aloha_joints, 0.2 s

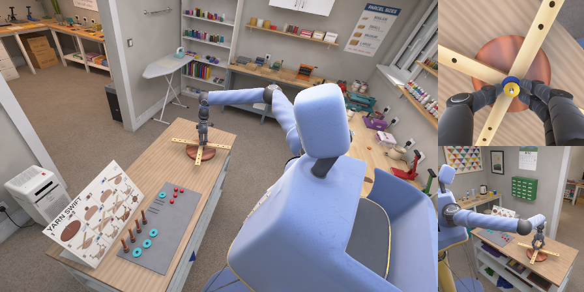R joints 92 50 -108 85 -74 2 -22, 822 -461 109, -1 0 -100, -83 56 0, 31, tips 0 -28 177, 15 26 178, -15 26 178. Torso joints 843. Base. Camera 89 475 1093, 40 -65 -65, -78 -61 13
[1.603, 0.881, -1.880, 1.476, -1.296, 0.042, -0.376, 0.21, 0.000, -0.028, 0.177, 0.015, 0.026, 0.178, -0.015, 0.026, 0.178, 0.843, 0.000, 0.000, 0.000]

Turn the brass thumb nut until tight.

[1.635, 0.875, -1.929, 1.487, -1.274, 0.060, -0.779, 0.21, 0.000, -0.028, 0.176, 0.015, 0.026, 0.178, -0.015, 0.026, 0.178, 0.842, 0.000, 0.000, 0.000]
